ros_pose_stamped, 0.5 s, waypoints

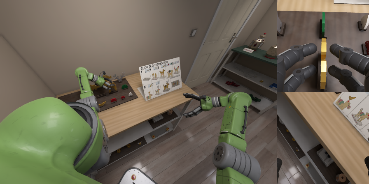R 624 -12 140, -9 78 -62, 89 34 29, 126, tips 18 -74 147, 18 74 147, -18 74 147, -18 -74 147. L 529 602 101, 60 -37 -71, -52 -86 0, 18, tips 19 17 146, 18 -17 146, -18 -17 146, -18 16 146. Base. Head 33 45. Camera 103 46 680, 59 38 -71, 54 -84 0
right_pose: {position: {x: 0.6235, y: -0.0123, z: 0.1405}, orientation: {x: -0.459, y: -0.775, z: -0.346, w: 0.263}}
right_gripper: {position: 0.1261}
right_thumb: {thumb_x: 0.0184, thumb_y: -0.0738, thumb_z: 0.1467}
right_index: {index_x: 0.0184, index_y: 0.0736, index_z: 0.1467}
right_middle: {middle_x: -0.0184, middle_y: 0.0736, middle_z: 0.1467}
right_ring: {ring_x: -0.0184, ring_y: -0.0736, ring_z: 0.1467}
left_pose: {position: {x: 0.5289, y: 0.6022, z: 0.1009}, orientation: {x: 0.890, y: -0.249, z: 0.367, w: 0.103}}
left_gripper: {position: 0.0175}
left_thumb: {thumb_x: 0.0185, thumb_y: 0.0168, thumb_z: 0.1460}
left_index: {index_x: 0.0184, index_y: -0.0167, index_z: 0.1465}
left_middle: {middle_x: -0.0184, middle_y: -0.0172, middle_z: 0.1463}
left_ring: {ring_x: -0.0184, ring_y: 0.0164, ring_z: 0.1462}
base: {forward: 0.0000, left: 0.0000, turn_left: 0.000}
head: {pan: 0.567, tilt: 0.786}

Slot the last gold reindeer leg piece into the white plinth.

right_pose: {position: {x: 0.6235, y: -0.0124, z: 0.1405}, orientation: {x: -0.459, y: -0.775, z: -0.347, w: 0.263}}
left_pose: {position: {x: 0.5288, y: 0.6022, z: 0.1010}, orientation: {x: 0.890, y: -0.249, z: 0.367, w: 0.102}}
left_gripper: {position: 0.0038}
left_thumb: {thumb_x: 0.0185, thumb_y: 0.0106, thumb_z: 0.1460}
left_index: {index_x: 0.0184, index_y: -0.0081, index_z: 0.1465}
left_middle: {middle_x: -0.0184, middle_y: -0.0103, middle_z: 0.1463}
left_ring: {ring_x: -0.0184, ring_y: 0.0095, ring_z: 0.1463}
